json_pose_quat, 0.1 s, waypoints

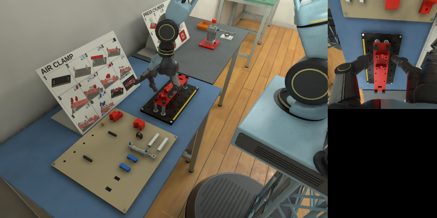R 539 94 974, 1 2 -100, 99 14 2, 49, tips 0 -37 175, 30 123 159, 0 35 178, -30 123 159. Camera 109 683 1547, 42 -60 -68, -79 -61 5
{"arm": {"position": [0.539, 0.094, 0.974], "rotation": [0.001, -0.655, -0.756, -0.012], "gripper": 0.049, "thumb": [0.000, -0.037, 0.175], "index": [0.030, 0.123, 0.159], "middle": [0.000, 0.035, 0.178], "ring": [-0.030, 0.123, 0.159]}}

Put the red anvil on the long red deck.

{"arm": {"position": [0.540, 0.141, 0.980], "rotation": [0.002, -0.655, -0.756, -0.010], "gripper": 0.050, "thumb": [0.000, -0.038, 0.175], "index": [0.030, 0.124, 0.158], "ring": [-0.030, 0.125, 0.157]}}
